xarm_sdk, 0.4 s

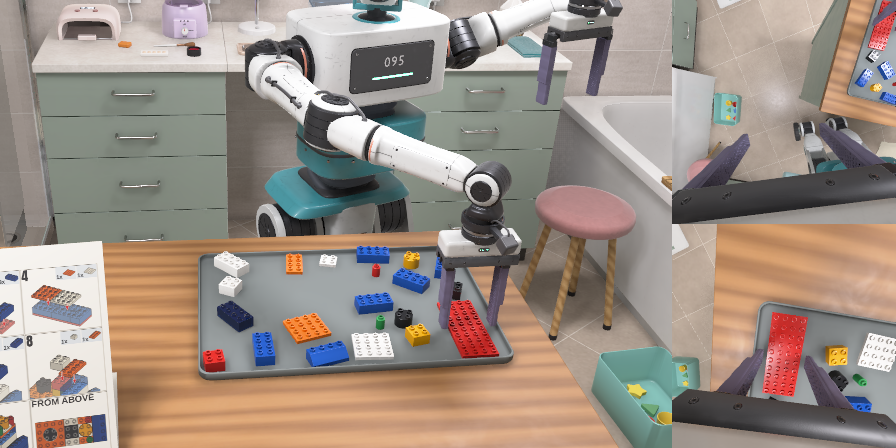R 625 -128 29, 0 0 -100, -34 -94 0, 76. L 364 288 297, 0 0 -100, 0 -100 0, 128. Base. Camera 1511 -936 838, -75 45 -48, 49 87 5
right.set_servo_cartesian([624.8, -127.6, 28.9, -180.0, -0.1, -20.2])
right.set_gripper_position(502)
left.set_servo_cartesian([364.0, 288.3, 297.1, 180.0, 0.0, 0.0])
left.set_gripper_position(850)
base.move(0.0, 0.0, 0.0)

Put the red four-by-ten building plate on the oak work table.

right.set_servo_cartesian([624.6, -127.5, 18.2, -180.0, -0.2, -20.1])
right.set_gripper_position(236)
left.set_servo_cartesian([363.9, 288.4, 297.1, 180.0, 0.0, 0.0])
